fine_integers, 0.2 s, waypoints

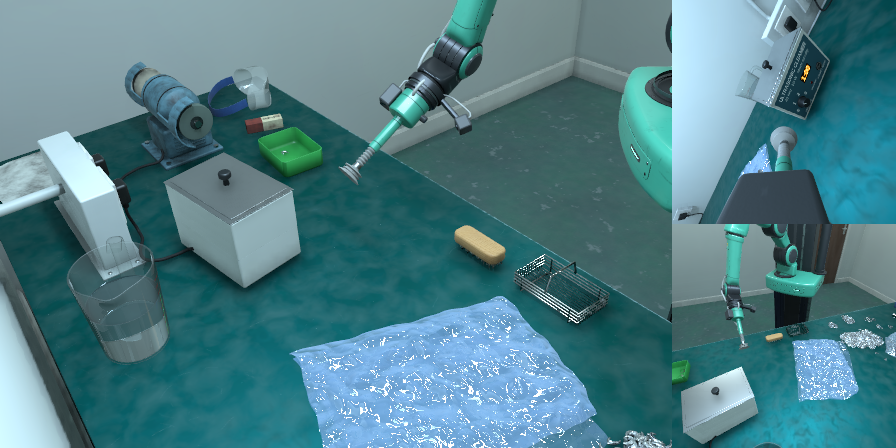R 570 49 137, 62 59 -52, 6 -70 -72, 40. Camera 382 946 704, 19 -79 -59, -98 -18 -8
57031,4874,13717,-22172,2643,-7966,4000

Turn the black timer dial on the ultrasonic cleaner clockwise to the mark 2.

61855,661,10717,-19221,2420,-7447,4000
